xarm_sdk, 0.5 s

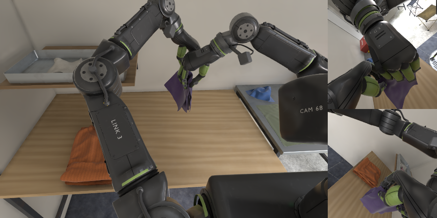R 452 110 459, 19 7 -98, -2 100 7, 0, tips 16 44 122, 21 60 126, 4 58 125, -13 51 121, -28 53 109. L 539 115 475, 12 7 -99, -3 100 6, 0, tips 17 -45 122, 22 -59 126, 4 -58 125, -13 -52 121, -28 -54 109. Base. Camera -49 228 777, 76 -5 -65, -5 -100 1
right.set_servo_cartesian([452.3, 110.1, 459.2, 175.9, 10.9, -179.6])
right.set_gripper_position(0)
right.move_thumb(16.1, 43.7, 122.0)
right.move_index(21.0, 59.5, 126.3)
right.move_middle(3.5, 58.0, 125.4)
right.move_ring(-13.0, 51.3, 121.3)
right.move_little(-27.9, 53.3, 109.0)
left.set_servo_cartesian([538.9, 115.2, 475.3, 176.2, 7.3, -178.9])
left.set_gripper_position(0)
left.move_thumb(16.9, -44.6, 121.8)
left.move_index(22.3, -59.2, 126.0)
left.move_middle(3.5, -58.2, 125.1)
left.move_ring(-12.7, -52.0, 121.4)
left.move_little(-27.7, -54.3, 109.1)
base.move(0.0, 0.0, 0.0)

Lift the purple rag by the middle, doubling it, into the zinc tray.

right.set_servo_cartesian([449.9, 165.1, 519.0, 173.1, 13.5, -179.8])
right.move_thumb(18.9, 67.5, 110.0)
right.move_index(19.7, 40.0, 118.1)
right.move_middle(3.9, 49.5, 121.7)
right.move_ring(-12.9, 50.8, 121.1)
right.move_little(-27.9, 53.2, 109.0)
left.set_servo_cartesian([534.8, 170.3, 538.2, 173.3, 9.8, -179.0])
left.move_thumb(19.0, -65.9, 110.5)
left.move_index(20.1, -40.1, 118.0)
left.move_middle(4.1, -49.8, 121.3)
left.move_ring(-12.7, -51.9, 121.4)
